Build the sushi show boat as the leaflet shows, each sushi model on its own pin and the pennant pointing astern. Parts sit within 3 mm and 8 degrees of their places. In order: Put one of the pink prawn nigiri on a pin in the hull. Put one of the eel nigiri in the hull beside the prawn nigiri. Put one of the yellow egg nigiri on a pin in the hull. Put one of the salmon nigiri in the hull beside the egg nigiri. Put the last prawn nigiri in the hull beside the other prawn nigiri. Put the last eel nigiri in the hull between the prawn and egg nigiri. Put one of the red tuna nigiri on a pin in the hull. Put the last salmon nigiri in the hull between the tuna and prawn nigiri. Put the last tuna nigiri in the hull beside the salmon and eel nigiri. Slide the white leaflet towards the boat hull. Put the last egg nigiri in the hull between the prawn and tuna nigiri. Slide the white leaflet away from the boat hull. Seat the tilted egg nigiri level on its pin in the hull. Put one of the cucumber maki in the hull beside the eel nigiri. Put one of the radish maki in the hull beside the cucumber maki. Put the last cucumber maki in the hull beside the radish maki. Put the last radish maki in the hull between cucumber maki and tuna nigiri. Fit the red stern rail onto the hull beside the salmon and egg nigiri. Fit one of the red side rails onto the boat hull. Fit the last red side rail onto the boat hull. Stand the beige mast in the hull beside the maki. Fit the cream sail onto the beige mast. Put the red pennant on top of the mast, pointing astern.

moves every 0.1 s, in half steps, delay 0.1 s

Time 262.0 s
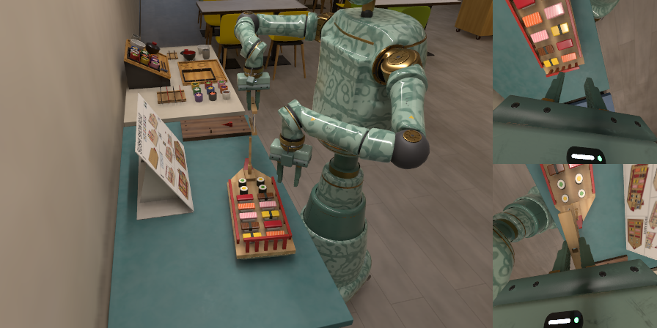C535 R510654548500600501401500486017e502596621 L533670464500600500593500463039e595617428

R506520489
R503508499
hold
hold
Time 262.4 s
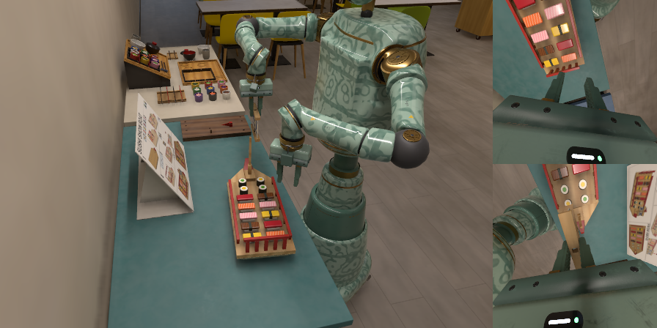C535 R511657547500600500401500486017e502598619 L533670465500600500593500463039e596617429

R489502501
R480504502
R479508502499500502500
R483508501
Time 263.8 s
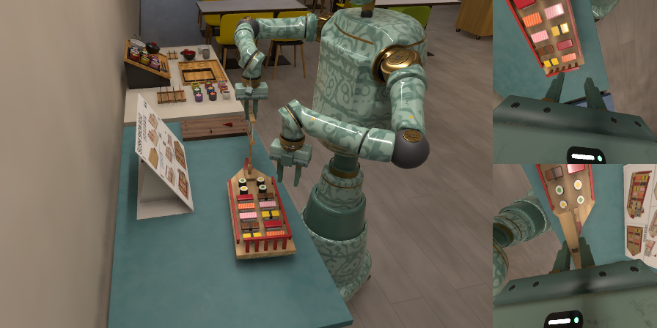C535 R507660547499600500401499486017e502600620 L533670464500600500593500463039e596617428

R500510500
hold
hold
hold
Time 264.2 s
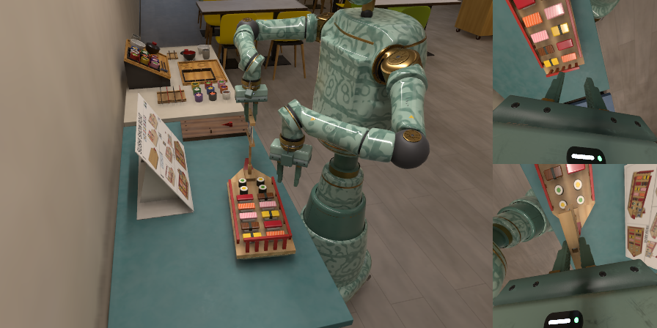C535 R506662546499600500401499486017e502601620 L533670464500600500593500463039e596617428

R501514503
R501532503
R501550503
R500560500
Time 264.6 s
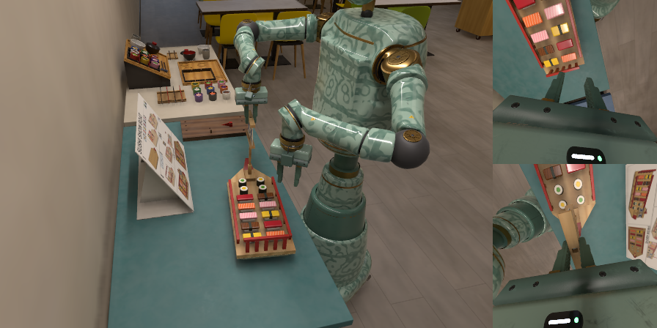C535 R506666547499600500401499486017e502603620 L533670464500600500593500463039e596617428

R500560500
R502550501
R501540503
R499528502502500501500
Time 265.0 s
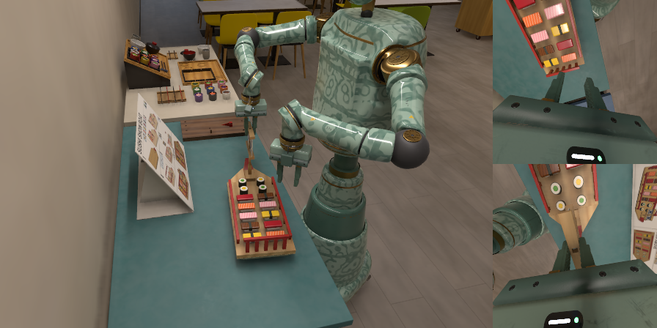C535 R506679547499600500401499486017e503611619 L533670464500600500593500463039e596617428

R500520500
R500518500
R500522500
R501526503
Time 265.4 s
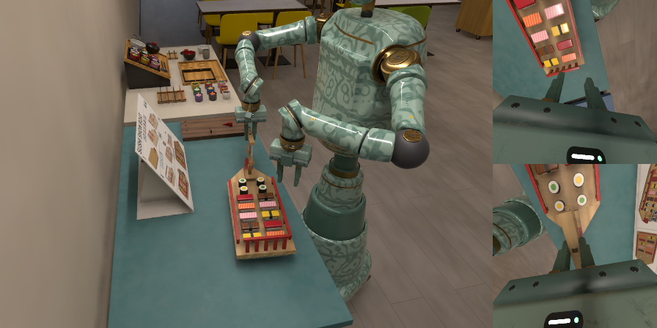C535 R506683546499600501401499486017e504613618 L533670464500600500593500463039e596617428

R502530501
R500530500
R500526500
R502522501
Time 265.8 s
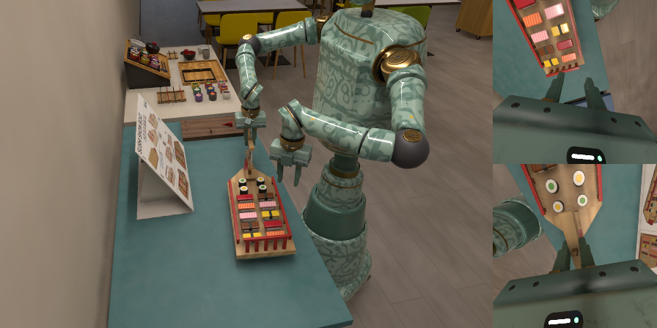C535 R506689546499600501401500486017e504616617 L533670464500600500593500463039e596617428

R502514501
R501510503
hold
hold
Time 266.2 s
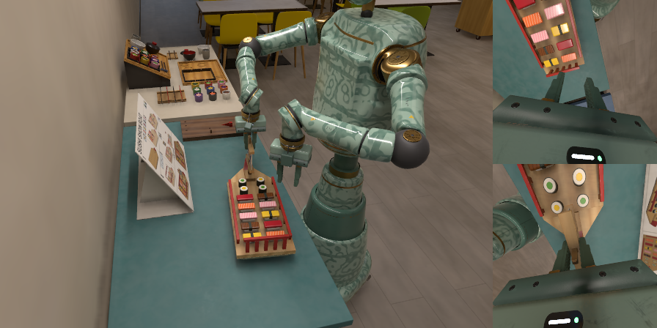C535 R506693546499600500401499486017e505618617 L533670464500600500593500463039e596617428

hold
R500500500500500500513
hold
hold
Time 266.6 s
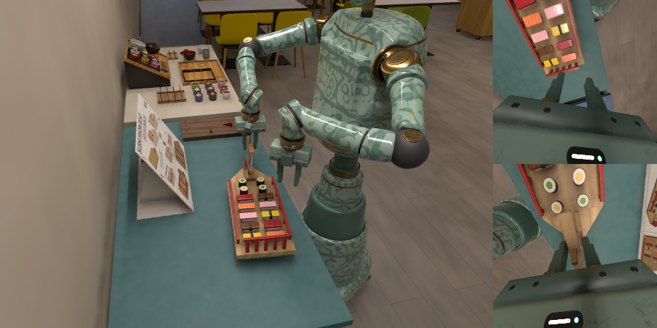C535 R506693547499600500401499486030e505618617 L533670464500600500593500463039e596617428

hold
R500494500
R500474500
R501448503
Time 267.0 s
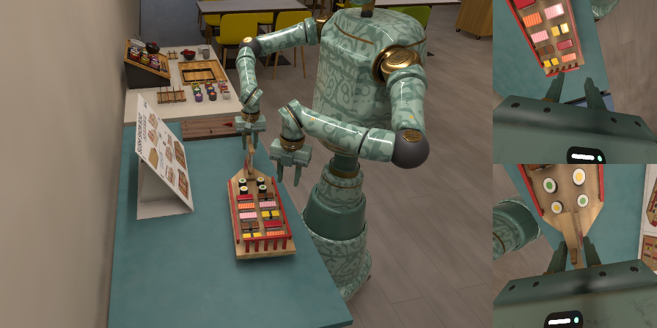C535 R506691546499600500401499486030e505617617 L533670464500600500593500463039e596617428

R498422514500502500500e492462525
R493412536500506500500e492454544
R485438573500514500500
R478472608500522500497
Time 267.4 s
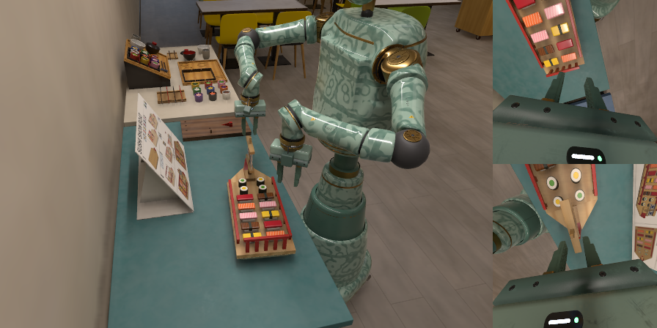C535 R505676554499600500400499490030e503609627 L533670464500600500593500463039e596617429

R475496626500528500500
R474504628500534500500
R476512629503538499500
R477516625503542499500
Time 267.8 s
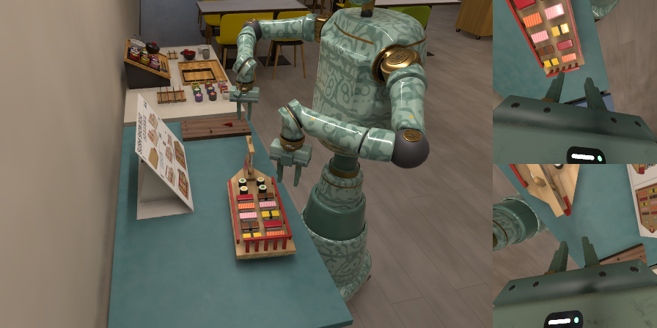C535 R499676577499600499401499510027e508608646 L533670465500600500593500463039e596617429

R477520625502546501500
R477524625500546500500
R477528627500548500500
R475530624502550501500
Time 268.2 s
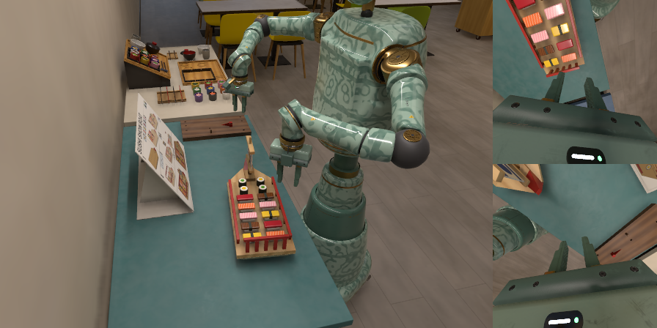C535 R494680603500600499409500542027e520608667 L533670464500600500593500463039e596617428

R477532621502550501500
R477538621502550501500
R477542619502548501500
R478546617502546501500
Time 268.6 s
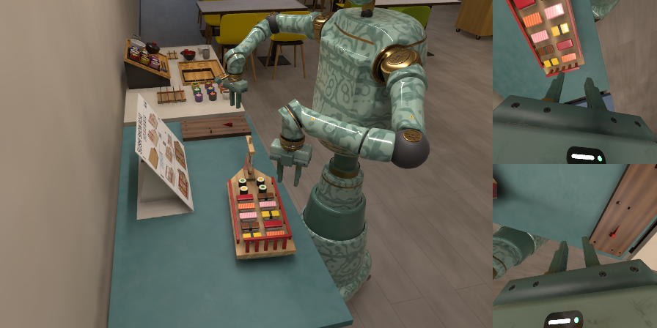C535 R488689631500600500433500575027e535608681 L533670464500600500593500463039e596617428

R479554613502544501500
R480562611502544501500
R480570603499540502500
R481578593499534502500
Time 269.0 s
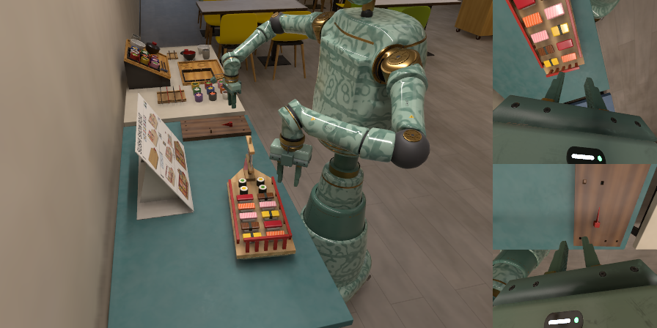C535 R483701651500600500457500590027e538609683 L533670464500600500593500463039e596617428

R484592577502528501500
R489598555502522501500
R495586530501514503500
R498564512501508503500
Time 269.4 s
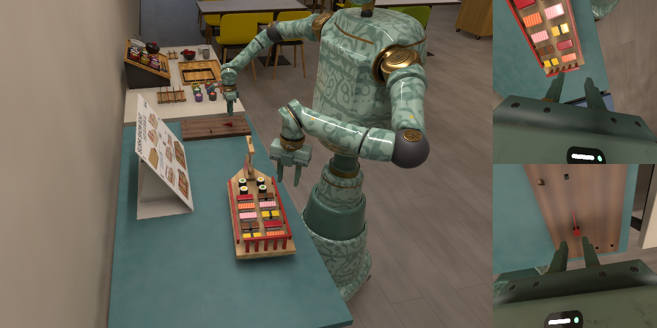C535 R480720666501600500476500597027e536617680 L533670464500600500593500463039e596617428

R500532500
R501512498
hold
hold
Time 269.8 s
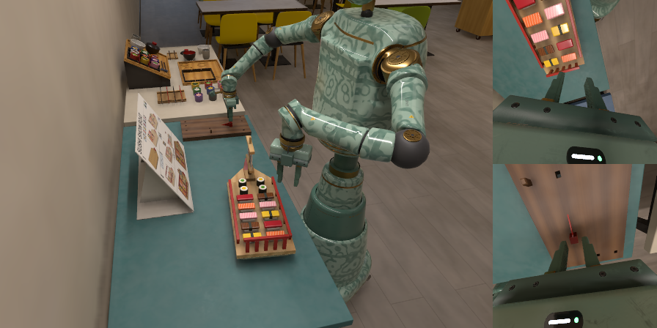C535 R480727667500600500478500598027e534623676 L533670464500600500593500463039e596617429

hold
R500498500
R500510500
R501532498
R503544497
R503538499
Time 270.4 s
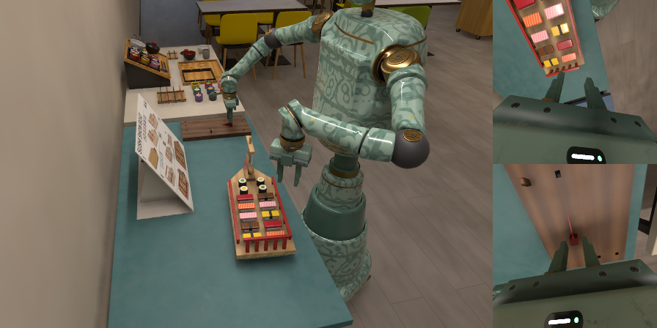C535 R480729667500600500478500598027e533625675 L533670464500600500593500463039e596617429

R501522498
R500508500
hold
hold
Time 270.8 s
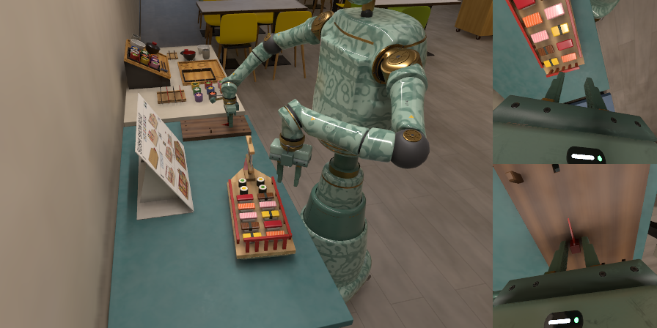C535 R480735666500600500478500598027e532629671 L533670464500600500593500463039e596617429

R500500500500500500482
hold
hold
hold
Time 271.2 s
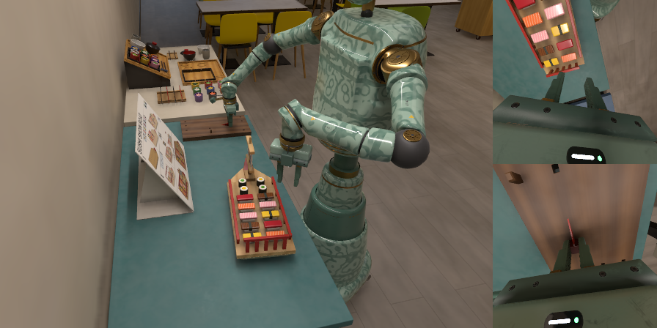C535 R480735666500600500478500598015e532629671 L533670464500600500593500463039e596617429

hold
R502498501500500500493
hold
hold
R500500500
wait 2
R500486500
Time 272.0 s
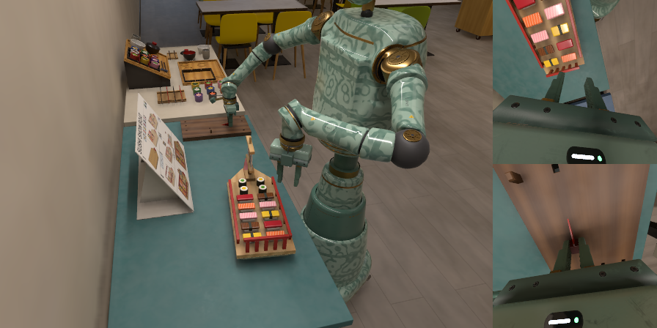C535 R480735666500600500478500598015e532629671 L533670464500600500593500463039e596617429

R500472500
R501462498
R503456497500498500500
R502432486500492500500
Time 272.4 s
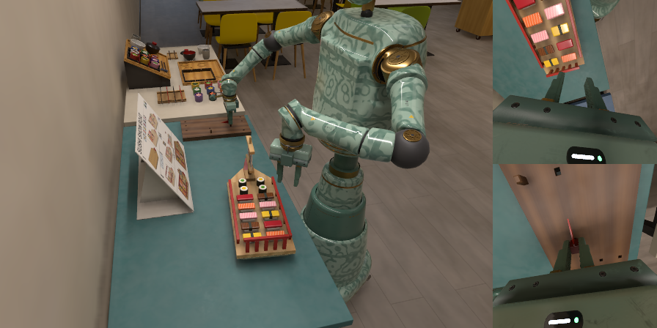C535 R480729666500600500478500597015e534623676 L533670464500600500593500463039e596617429

R506408475498486499500
R510398455499478497500
R514400435499472497500
R516408417499468497500
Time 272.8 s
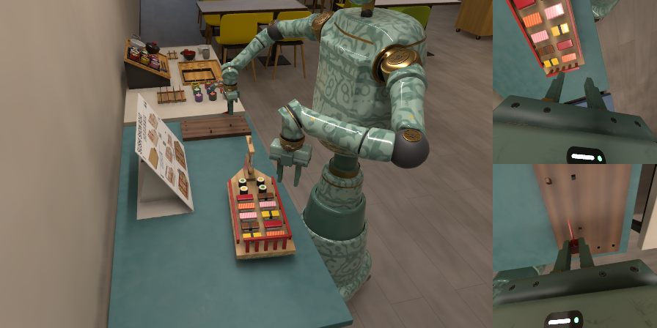C535 R482710659499600500466500594015e538612683 L533670465500600500593500463039e596617429

R519418407499464497500e500468506
R520428397499460497500e487476496
R522434392499458497500
R522442390499456497500
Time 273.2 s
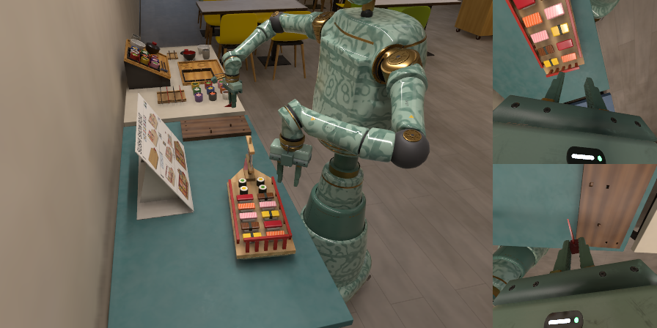C535 R485695643499600500445500583015e538607683 L533670464500600500593500463039e596617429

R522448385499454497500
R522454385501452498500
R522458383500452500500
R525462382498454499500
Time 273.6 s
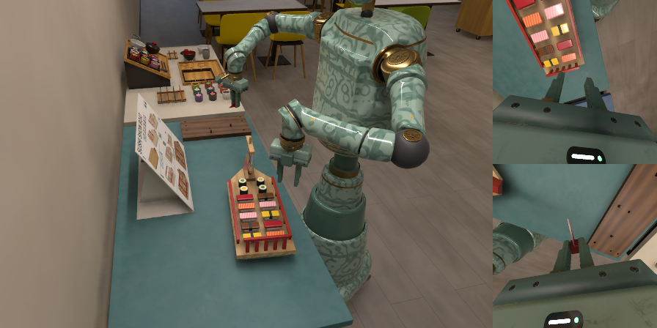C535 R491682616500600501418499557015e527607675 L533670464500600500593500463039e596617429

R525466382498454499500
R523470381498454499500
R524472378498456499500
R524476378499458497500
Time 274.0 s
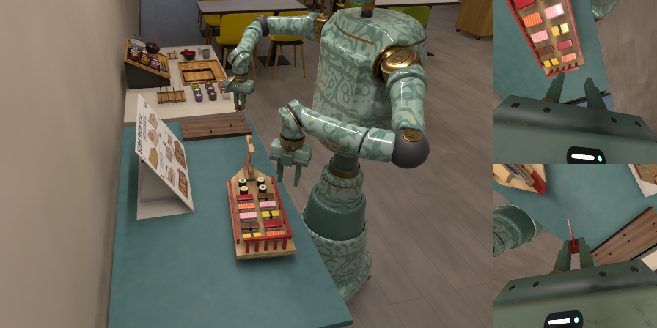C535 R496675592500600500404499527015e514607659 L533670465500600500593500463039e596617429

R524480378498462499500
R525484380498466499500
R526488378498468499500
R525498380500474500500
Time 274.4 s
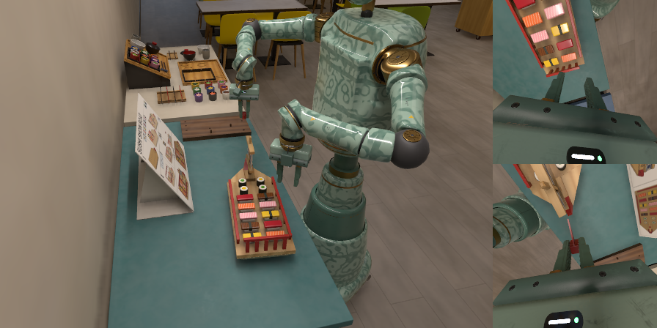C535 R502671566500600500400500500015e505607636 L533670464500600500593500463039e595617429

R522508390500480500500
R515520425497486501500
R509528459
R502520486
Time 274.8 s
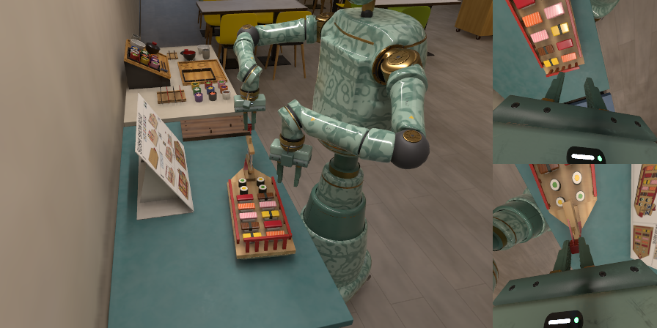C535 R506673547500600501401500486015e503608620 L533670464500600500593500463039e596617429

R501508498
R499500502500500500500
hold
hold
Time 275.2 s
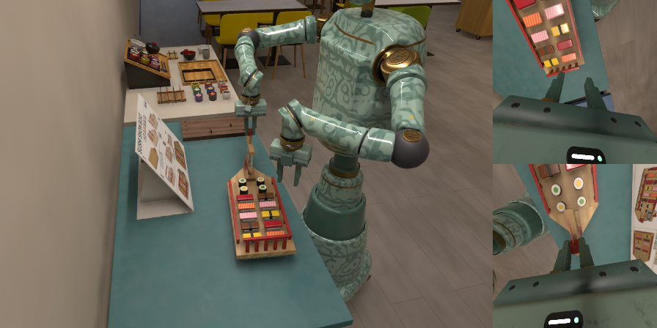C535 R506676546500600500401500486015e503610618 L533670464500600500593500463039e596617429

hold
R501502503
R501504504
R501506504
R501508503
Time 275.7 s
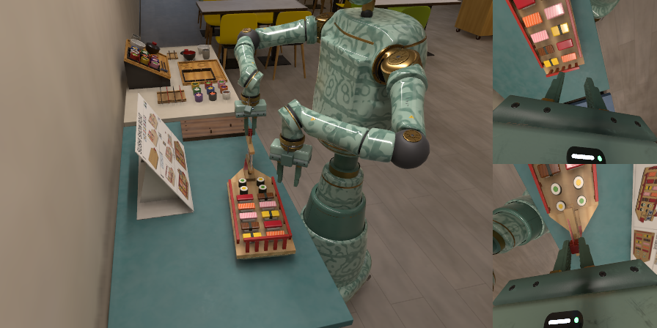C535 R506676546500600500401500486015e503610618 L533670464500600500593500463039e596617428

R502510501
R500510500
R500510500
R500510500
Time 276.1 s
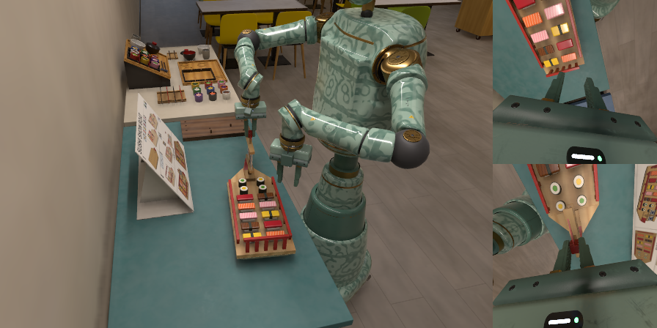C535 R506679546500600500401500486015e503611618 L533670464500600500593500463039e596617428

R502510501
R502510501
R500510500
R499510502
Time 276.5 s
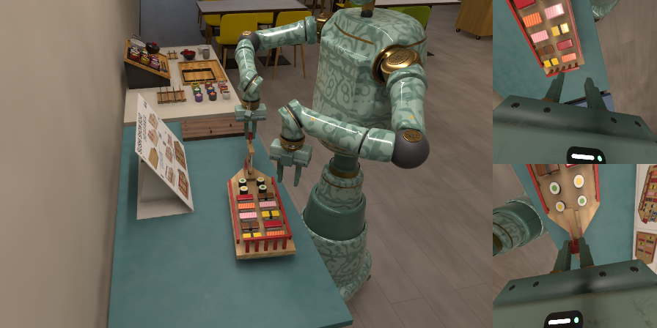C535 R506681546500600500401500486015e504612618 L533670464500600500593500463039e596617428

R501510503
R502508501
hold
R500502500
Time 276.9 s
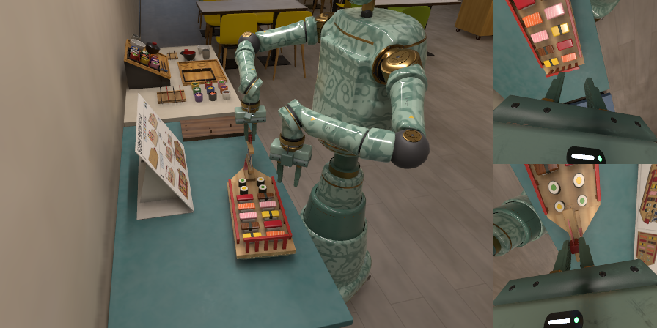C535 R506683546500600500401500486015e504614618 L533670464500600500593500463039e596617428

hold
hold
R500500500500500500513
hold
hold
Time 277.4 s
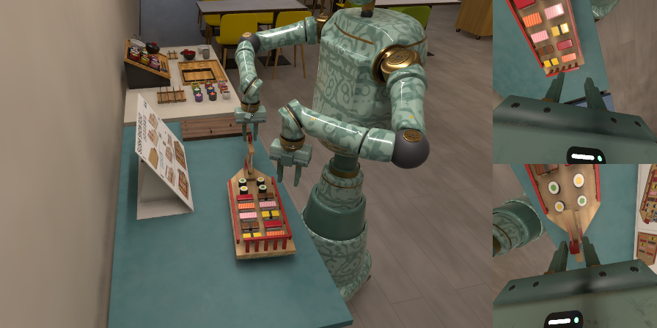C535 R506683546500600500401500486028e504614618 L533670464500600500593500463039e596617429

hold
R502494501
R502474501
R502448501
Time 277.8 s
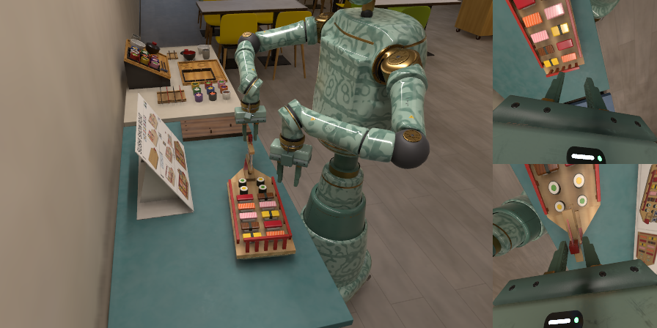C535 R506681546500600500401500486028e504613618 L533670464500600500593500463039e596617429

R515418500
R532398504500500500508
R563400507
R589420511500500500515
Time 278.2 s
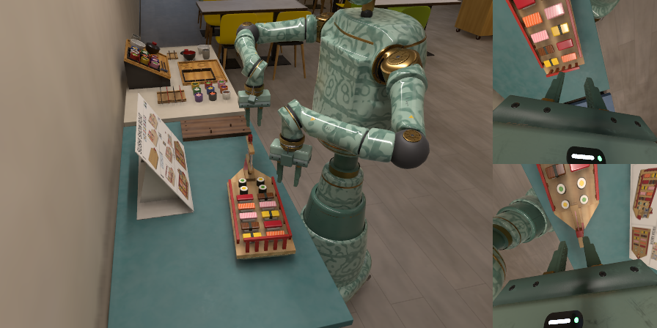C535 R511665547499600500401499486037e502604619 L533670464500600500593500463039e596617429

R606450515
R610482518
R584512514
R550530507
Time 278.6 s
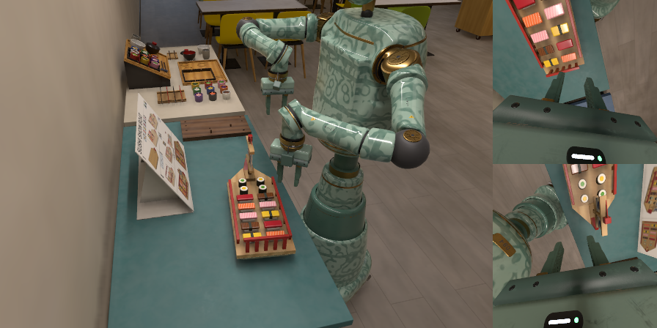C535 R533657551499600500401499486045e502600617 L533670464500600500593500463039e596617429

R522526503
hold
hold
hold
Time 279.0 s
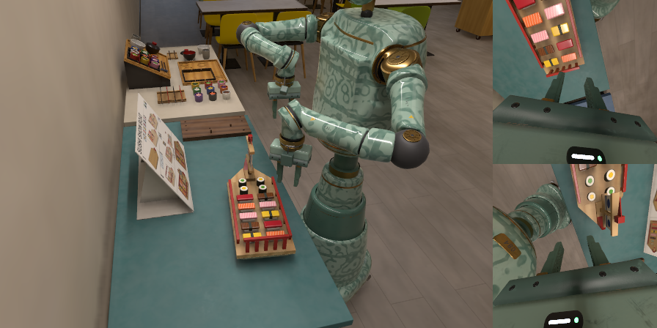C535 R536661551500600500401500486045e502603616 L533670464500600500593500463039e596617429

hold
R502500501
hold
hold
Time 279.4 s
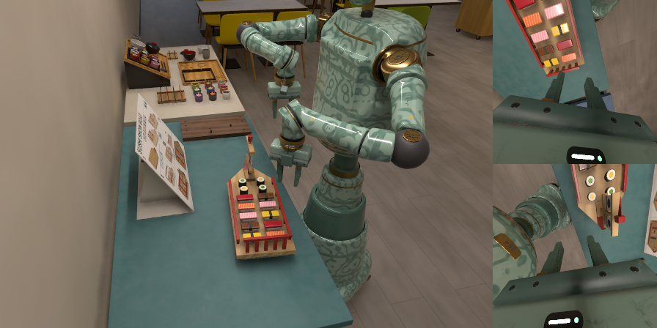C535 R536661551500600500401500486045e502603616 L533670464500600500593500463039e596617429

hold
hold
hold
hold
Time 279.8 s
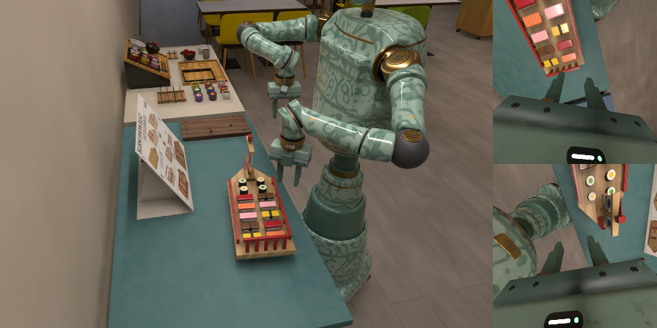C535 R536661551500600500401500486045e502603616 L533670464500600500593500463039e596617429

done
